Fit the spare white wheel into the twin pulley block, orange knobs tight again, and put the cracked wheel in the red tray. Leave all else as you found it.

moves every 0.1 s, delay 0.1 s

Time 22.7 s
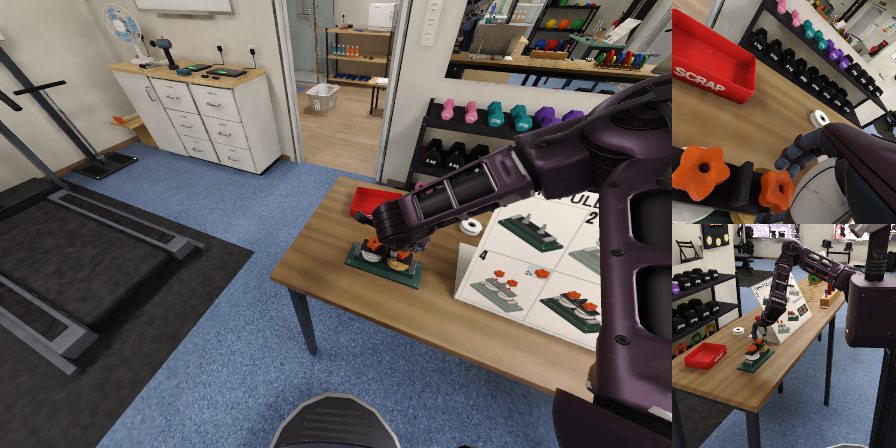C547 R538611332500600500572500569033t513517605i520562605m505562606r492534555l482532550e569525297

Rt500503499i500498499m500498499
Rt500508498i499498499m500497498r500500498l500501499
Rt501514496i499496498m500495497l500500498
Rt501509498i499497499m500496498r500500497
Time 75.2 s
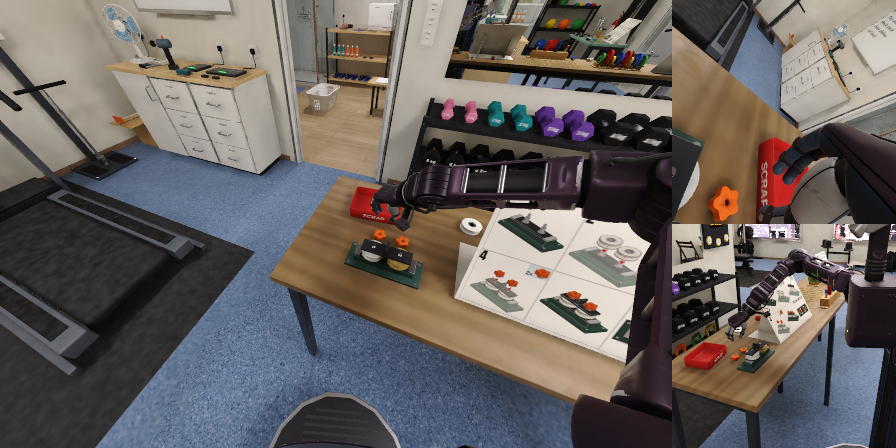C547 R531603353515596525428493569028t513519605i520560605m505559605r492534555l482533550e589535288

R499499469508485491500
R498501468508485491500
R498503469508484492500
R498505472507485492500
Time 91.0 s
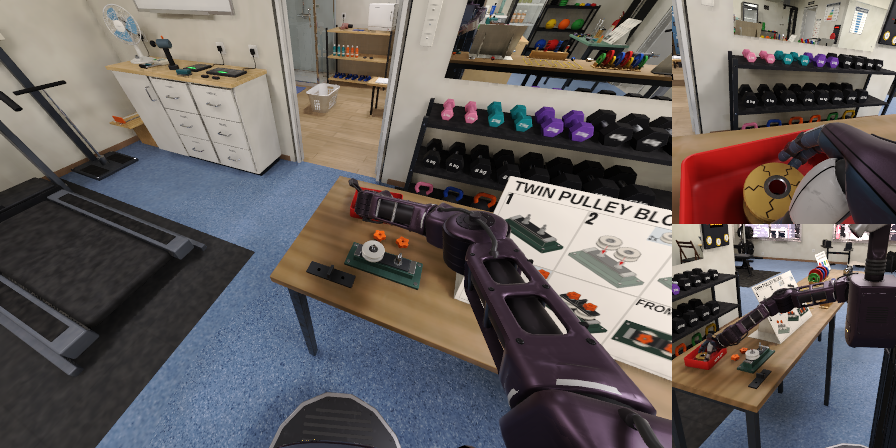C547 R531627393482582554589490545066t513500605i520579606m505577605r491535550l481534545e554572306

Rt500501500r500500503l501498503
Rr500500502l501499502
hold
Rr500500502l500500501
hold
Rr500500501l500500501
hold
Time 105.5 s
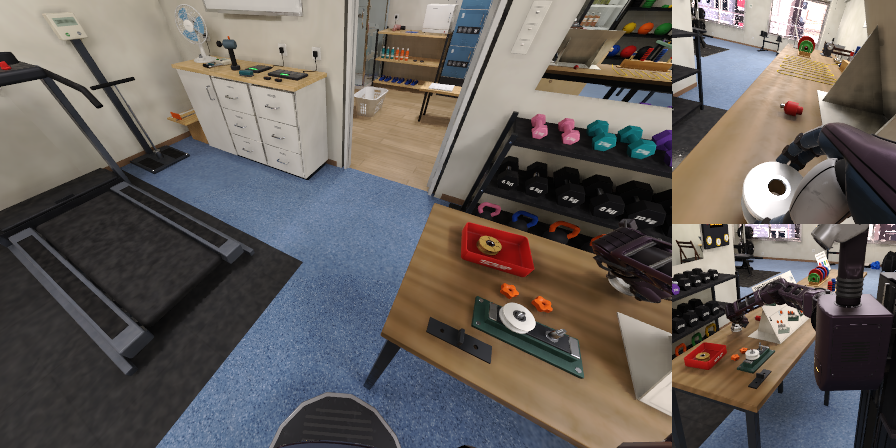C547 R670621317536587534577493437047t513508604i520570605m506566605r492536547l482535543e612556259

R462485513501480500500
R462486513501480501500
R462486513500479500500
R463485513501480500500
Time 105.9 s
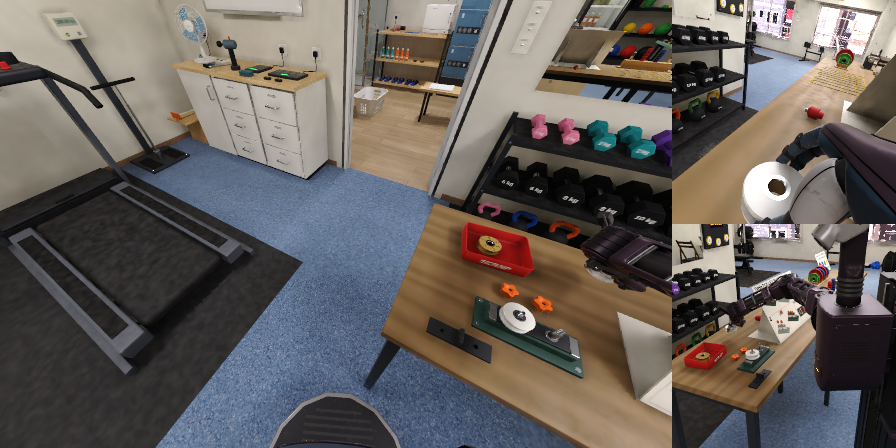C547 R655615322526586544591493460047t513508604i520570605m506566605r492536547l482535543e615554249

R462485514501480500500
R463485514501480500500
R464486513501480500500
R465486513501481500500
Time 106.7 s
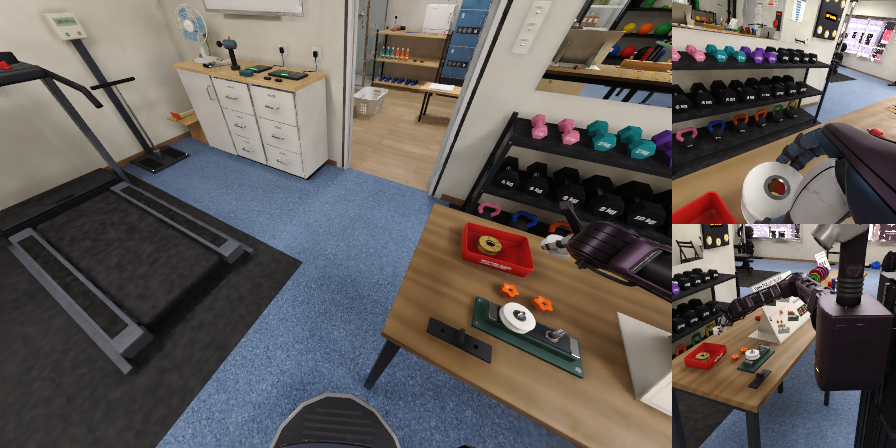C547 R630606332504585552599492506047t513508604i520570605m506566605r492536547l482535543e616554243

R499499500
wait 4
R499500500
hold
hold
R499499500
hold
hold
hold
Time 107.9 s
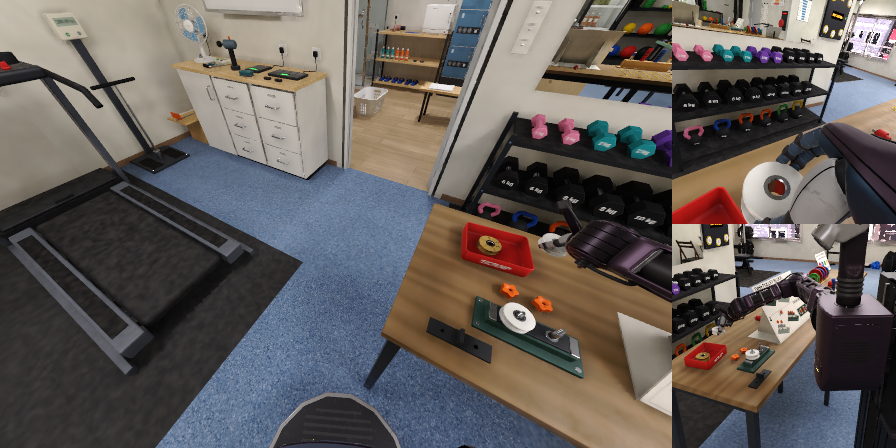C547 R630606332502585552600493507047t513508604i520570605m506566605r492536547l482535543e616554243

R497499501 B500499499
R496499503 B499498499
R494499504 B498497498
R493499505500499500500 B498496497
R491499506 B497495496
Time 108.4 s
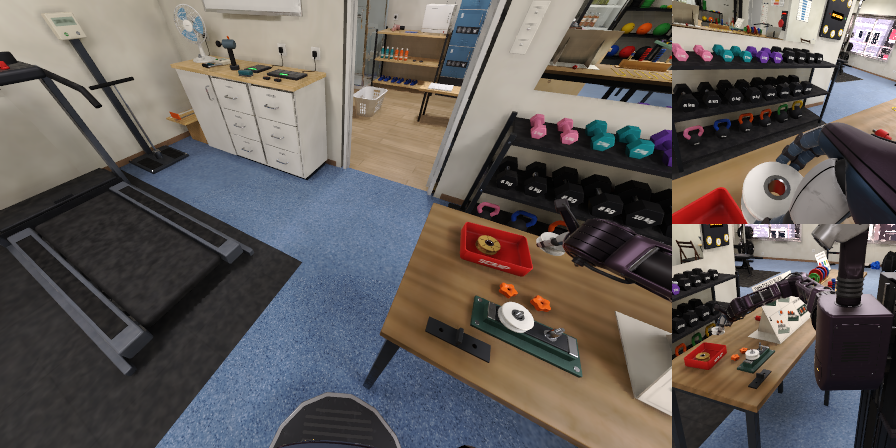C547 R628606333502585552599493507047t513508604i520570605m506566605r492536547l482535543e616554244

R490500507500499500500 B497494495
R488500508500499499500 B496493495
R486499510t502515499m499490498e497496512 B496492494
R484499511500498500500e496494514 B495491494
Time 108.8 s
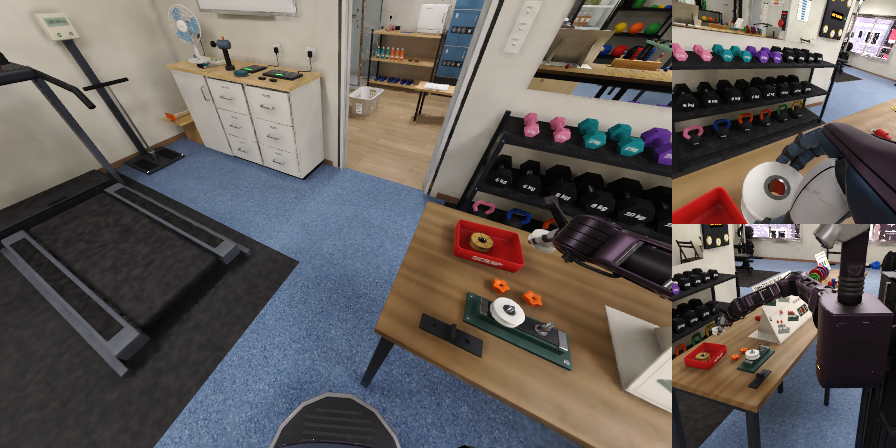C547 R624606337502586552599492509047t513508604i520570605m506566605r492536547l482535543e615553248

R483499512 B495490493
R482499513500498500500 B494490492
R481499513500498500500 B494489492
R479499514 B494488491
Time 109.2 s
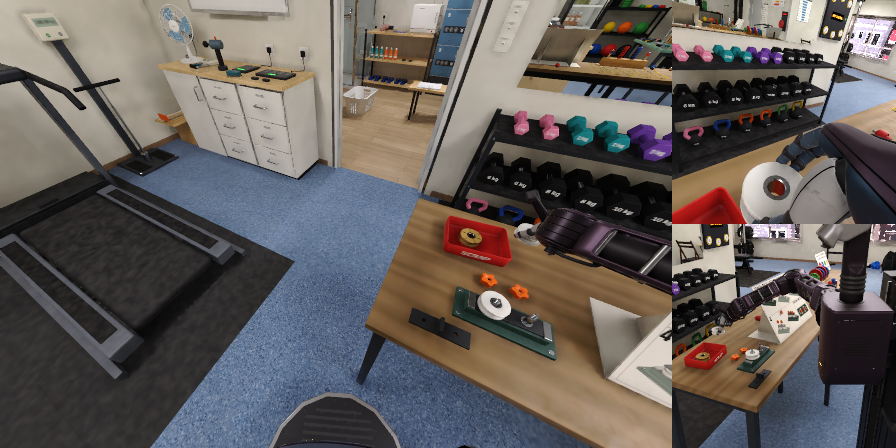C547 R618606342501586552599492511047t514508604i520570605m505566605r492536547l482535543e614551254

R478499515500498500500 B493487491
R478499516500498500500 B493487490
R476499516500498500500t499515499m500491498 B492486490
R475499516500498500500 B493486489
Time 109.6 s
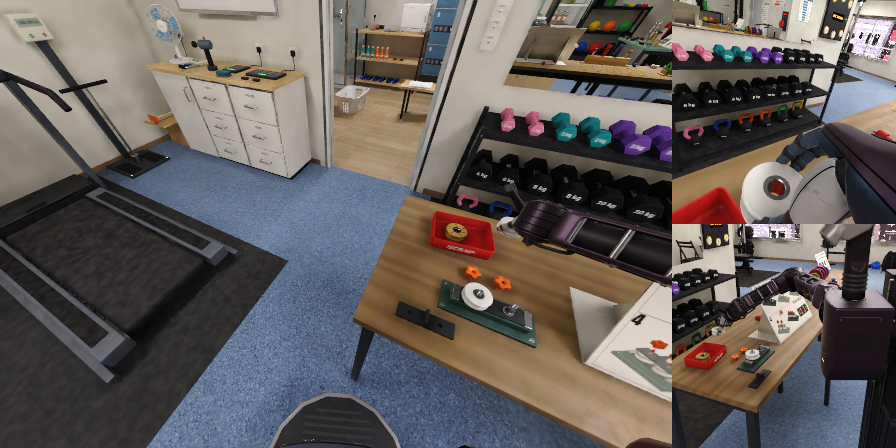C547 R609605348499585552599493513047t514508604i520570605m505566605r492536547l482535543e611550263

R474499517500497500500 B492485489
R474499517501497500500 B492485489
R473499517e487495522 B492485489
R472499516500498500500 B492485488
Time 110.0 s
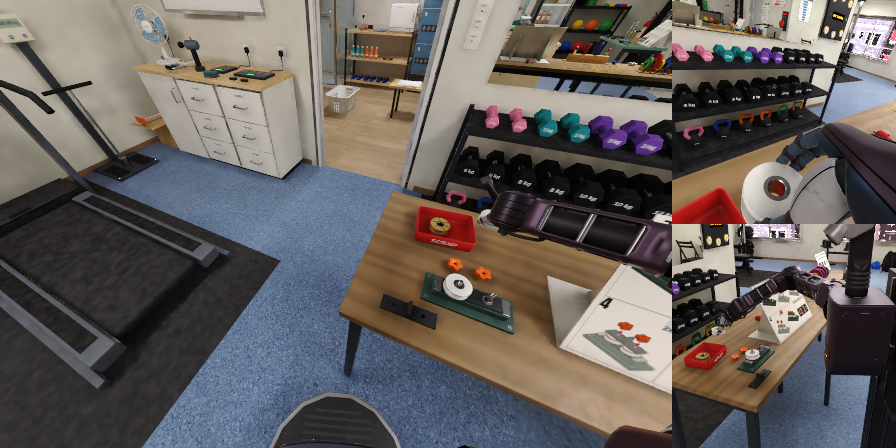C547 R599606355497585552598493517047t513508604i520569605m505566605r492536547l482535543e606549271

R472498517500497500500 B491485488
R471499517500497500500 B491484488
R471499516500497500500 B491484489
R472499516 B492484489
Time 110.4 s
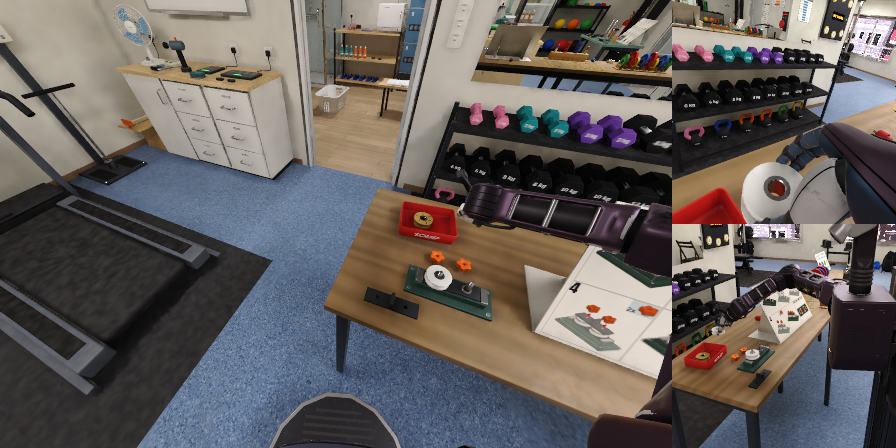C547 R588606362496585552598493520047t513508604i520569605m505566605r492536547l482535543e600548280

R472499516500498500500 B492484488
R471499515501498500500 B492484488
R472499514501497500500 B491485489
R472498514500497500500 B492485489
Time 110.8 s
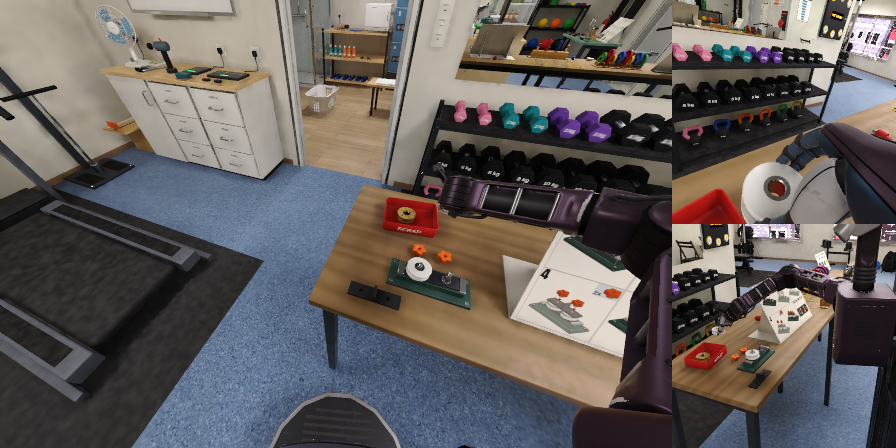C547 R577606368494585552597493523047t513508604i520569605m505566605r492536547l482535543e593549287

R473498514500497500500 B492486489
R474499514 B493486489
R475500512500498500500 B493487490
R475499511500498500500 B493487491
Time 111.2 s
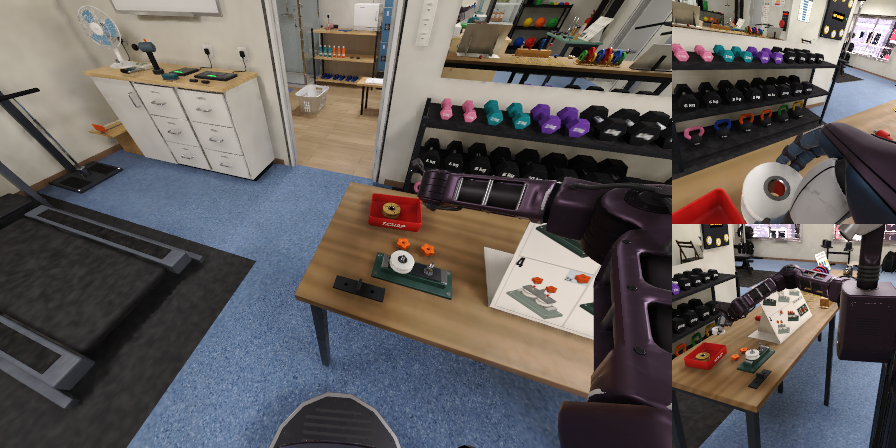C547 R567606374492585551596493526047t513508604i520569605m505566605r492536547l482535543e585550294

R477499511501498500500e482499512 B493487491
R477498510501498500500 B494488491
R479498509 B494489492
R480499508500498499500 B494490493
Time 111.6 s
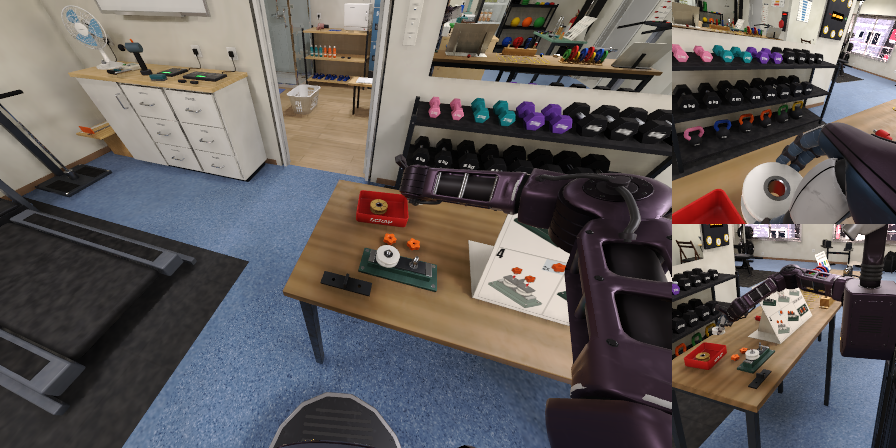C547 R557605379491585552595493529047t513508604i520569605m505566605r492536547l482535543e578549299

R482499507 B495491493
R484498506500499500500 B496492493
R485499506500499500500 B496492494
R486500505 B496493496
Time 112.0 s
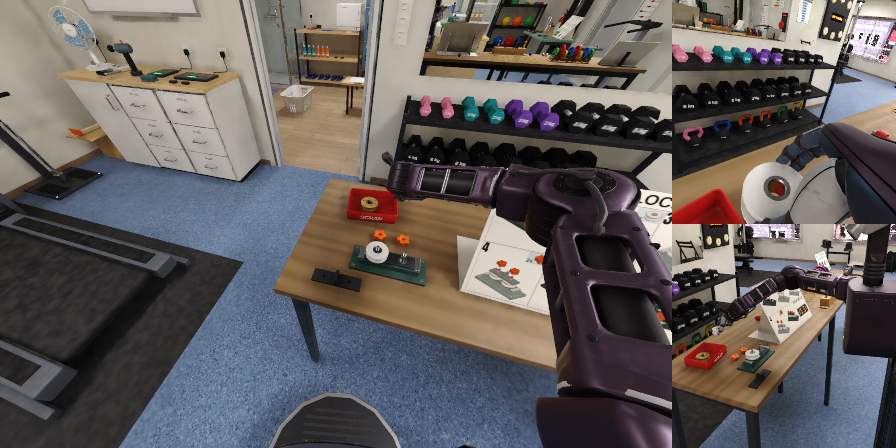C547 R551605382490585551595493531047t513508604i520569605m505566605r492536547l482535543e572550302

R489499504500499500500 B497494496
R490499503 B498496497
R492499503 B498497497
R494499501 B498498498
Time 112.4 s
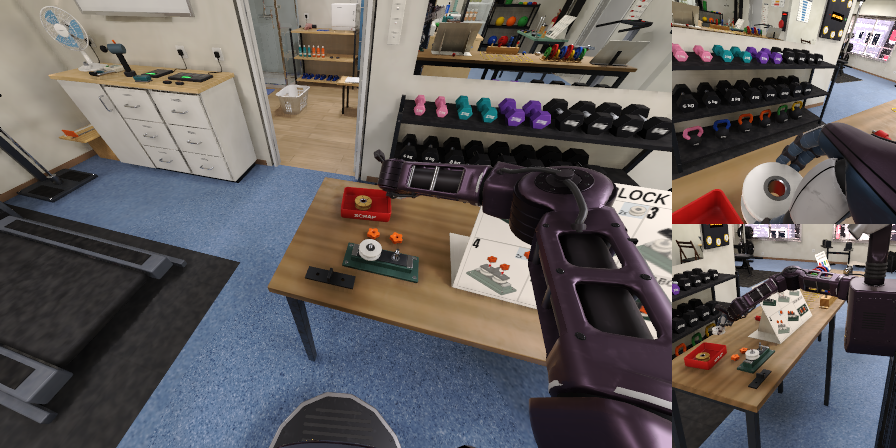C547 R547605384489586551595493532047t513508604i520569605m505566605r492536547l482535543e568551303

R496498500
B500499500
hold
hold
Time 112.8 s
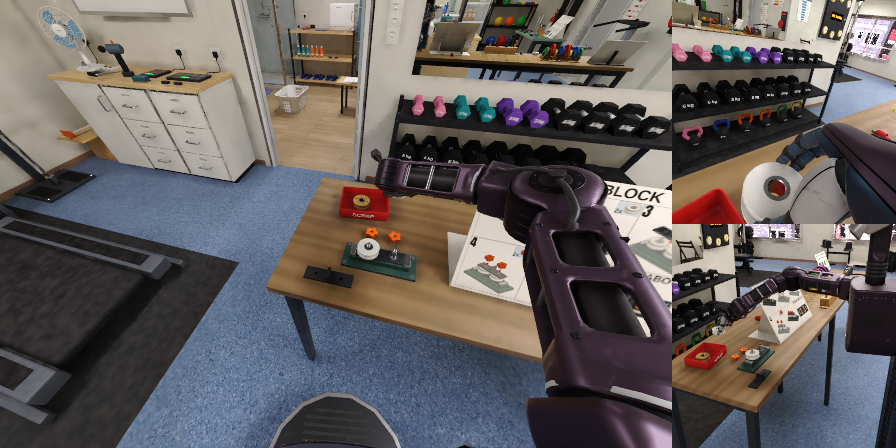C547 R546605385490585551595493532047t513508604i520569605m505566605r492536547l482535543e568551304

hold
hold
R497499491500496500500e507494497
R496499483500491500500e514485493
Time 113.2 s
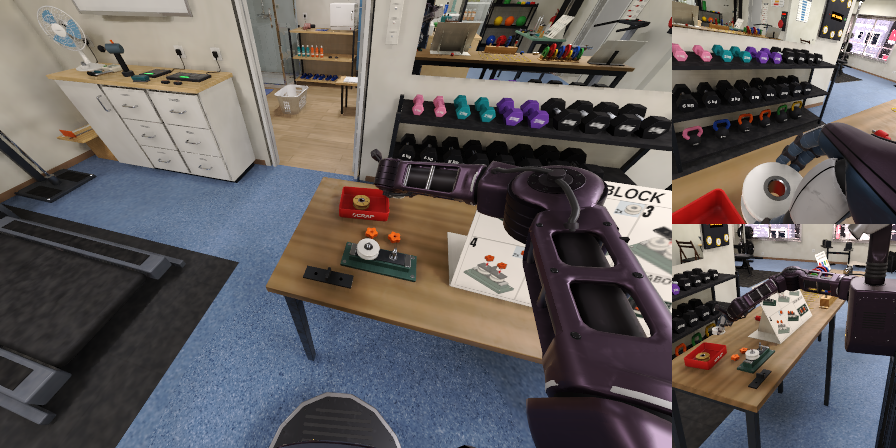C547 R546605384489585551594493532047t513508604i520569605m505566605r492536547l482535543e569550303

R496499473500486499500
R495500467500482499500
R494500464499480499500
R493500463499480499500
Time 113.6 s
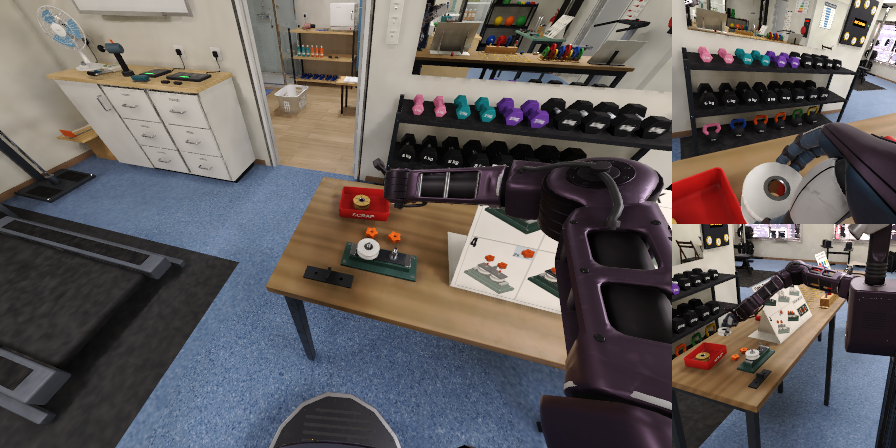C547 R544605373480586548586491551047t513508604i520569605m505566605r492536547l482535543e580545297

R493500463499480499500
R493500463499479499500
R493500463499479500500
R493500464500480500500
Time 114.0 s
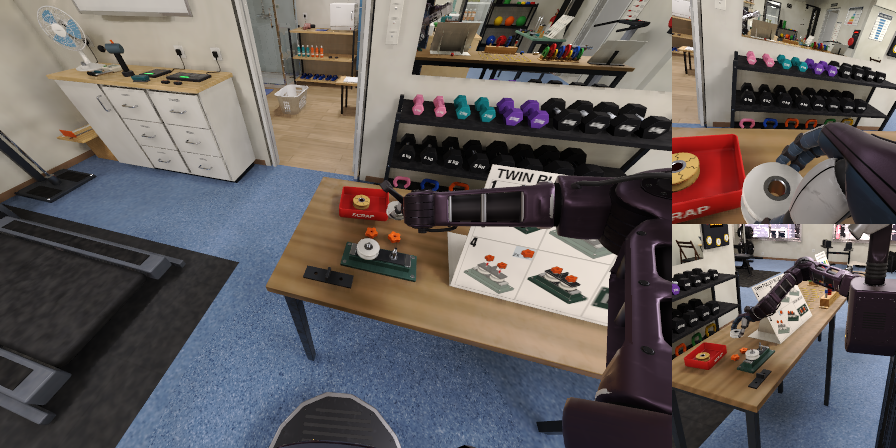C547 R541606359469586540568491573047t513508604i520569605m505566605r492536547l482535543e591543288

R493500464500480499500e525506475
R492500464500479499500e528512471
R493500465499480499500e525515471
R494501467499481500500e521514472
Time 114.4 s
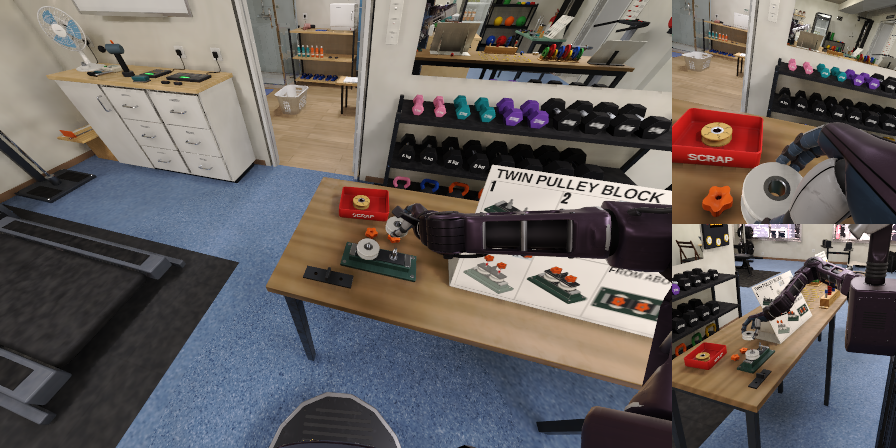C547 R538606344460587530545490589047t513508604i520569605m505566605r492536547l482535543e601548278

R495504476500486500500e515513479
R496506485500492500500e508511488
R498505494
R498502498500499500500
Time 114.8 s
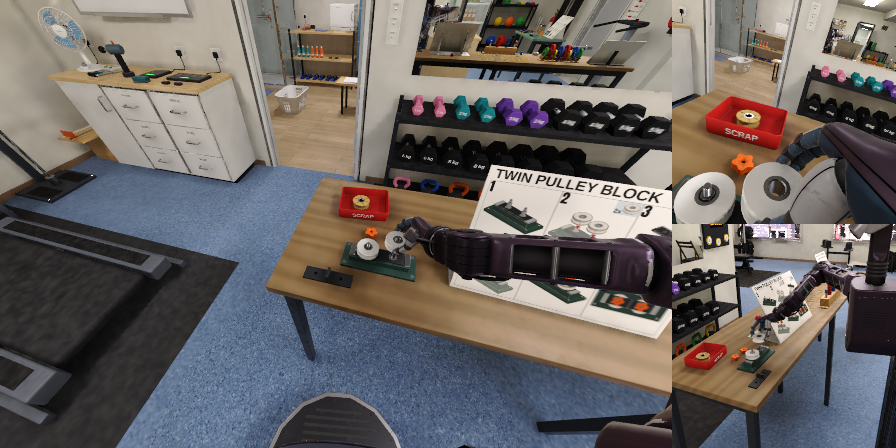C547 R537608336457587523530490595047t513508604i520569605m505566605r492536547l482535543e605552272

Rt501516499m500490497
hold
hold
R500500500
R500501501499500499500
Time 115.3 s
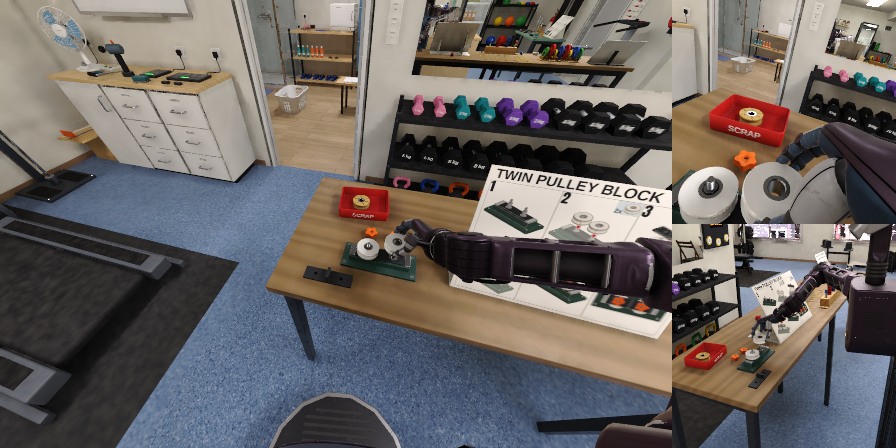C547 R537608335456587523529490595047t513508605i520569605m506566605r492536547l482535543e605552272

R500502501
R500504500
R499505499
R499505499
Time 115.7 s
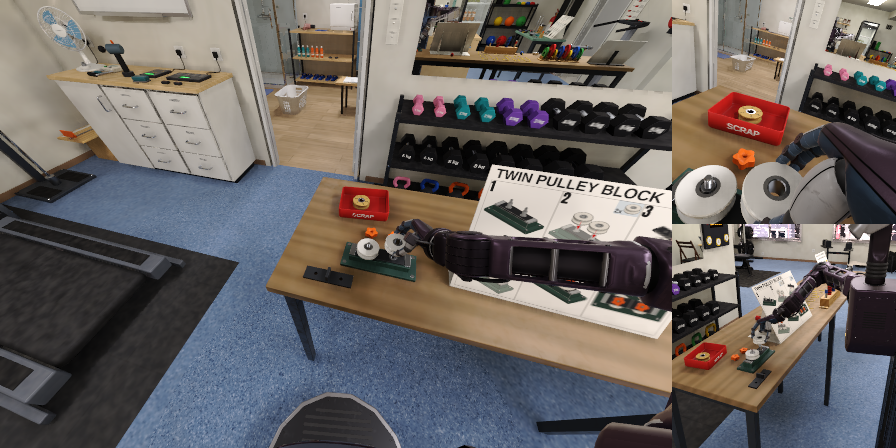C547 R537610336457588522529491595047t513508605i520569605m506566605r492536547l482535543e605552273

R499505500
R499505500
R499505500
R499505499
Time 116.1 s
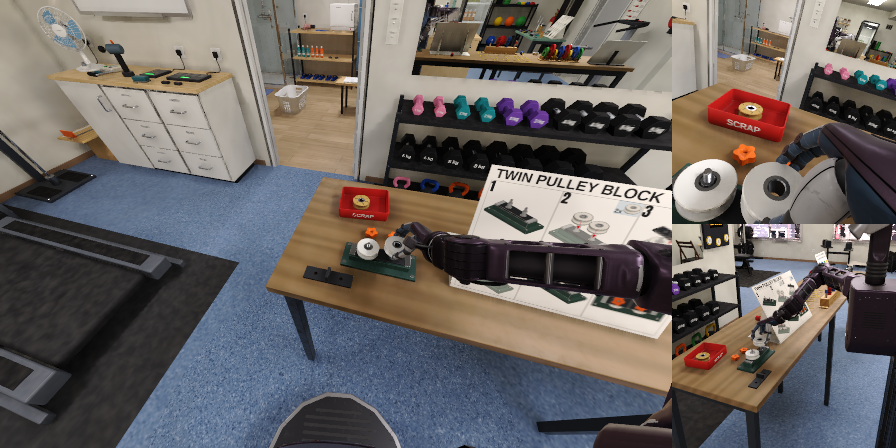C547 R537612336457588522529491595047t513508605i520569605m506566605r492536547l482535543e605554273

R499505499
R499505499
R499505500
R499505500
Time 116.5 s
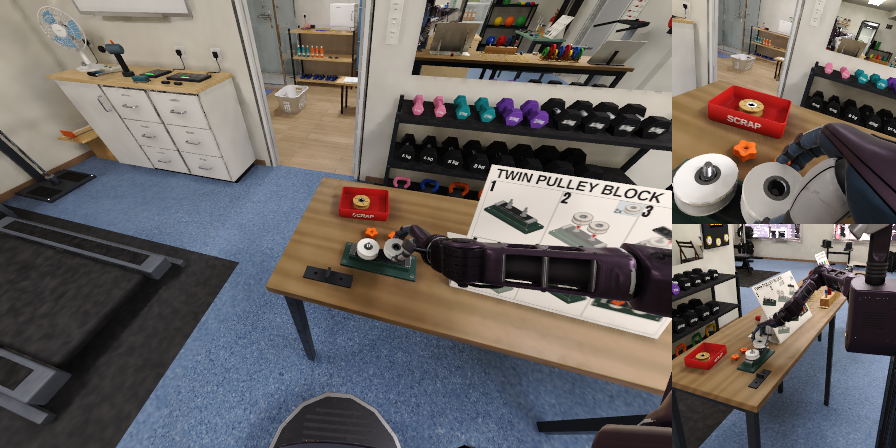C547 R537614336457588522529491595047t513508605i520569605m506566605r492536547l482535543e605555273

R499505500
R499505499
R499505499
R499505499
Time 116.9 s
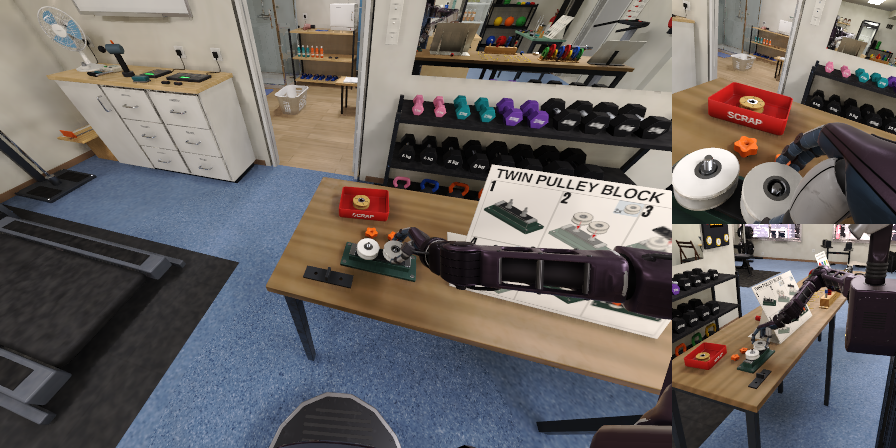C547 R537616336457588522529491595047t513508605i520569605m506566605r492536547l482535543e604556274

R499505500
R499505500
R499504499
hold
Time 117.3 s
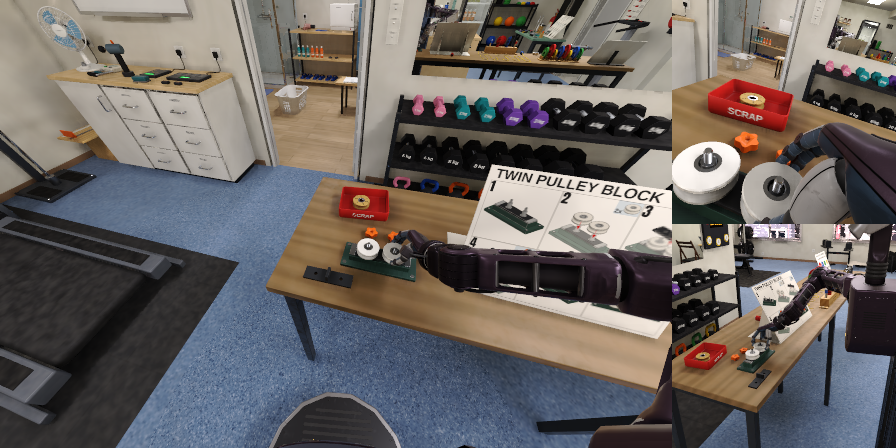C547 R537619336457588522529491595047t513508605i520569605m506566605r492536547l482535543e604558274

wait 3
R499500500t500508500i500496500m499495499
Rt500499500i500499500m500499500
Rt500498500i500502500m500502500
Rt500496500i500504500m500505500
Rt500491500i500510500m500514500r500500501l500500501
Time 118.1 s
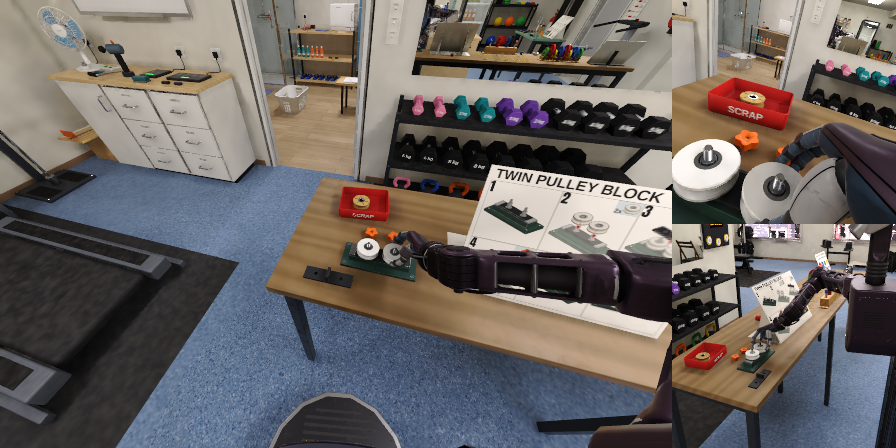C547 R537619336457588522529491595051t513505605i520571605m506567605r492536547l482535543e604558274

Rt499491500i500508500r500499505l501498504
Rt499495500m500508500r500499504l500499503
Rt499501500l501499505
Rr500498503
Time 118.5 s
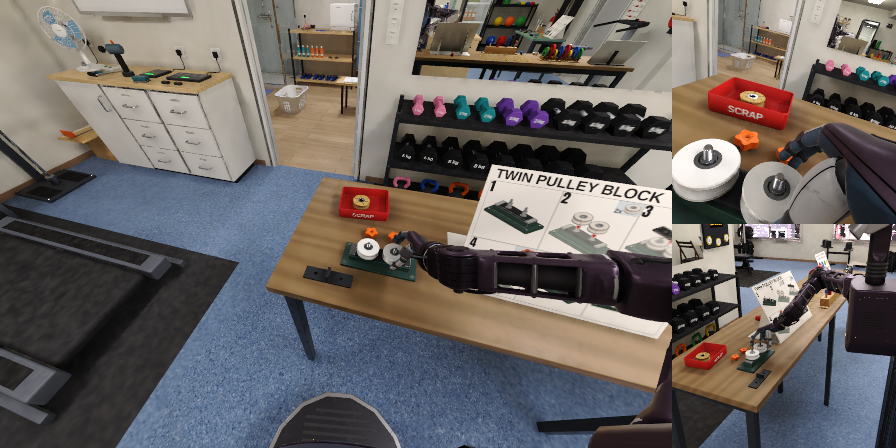C547 R537619336457588522529491595070t513497605i520579605m506579605r492535551l482534546e604558274

Rt500502500r500498503l500499503
Rl500499502
Rr500500502l500500501
R499494499
